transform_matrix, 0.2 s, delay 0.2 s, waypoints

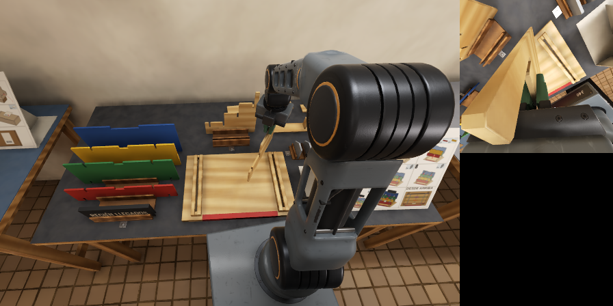R 447 -52 219, 4 -2 -100, -61 -79 -1, 6. Base. Camera 12 154 720, 57 -10 -81, -17 -99 0
matrix: 0.788 -0.614 0.042 0.447 -0.614 -0.789 -0.019 -0.052 0.045 -0.011 -0.999 0.219; gripper: 0.006
base: 0.000 0.000 0.000

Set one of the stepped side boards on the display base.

matrix: 0.879 -0.475 0.044 0.428 -0.475 -0.880 -0.021 -0.062 0.049 -0.003 -0.999 0.220; gripper: 0.000
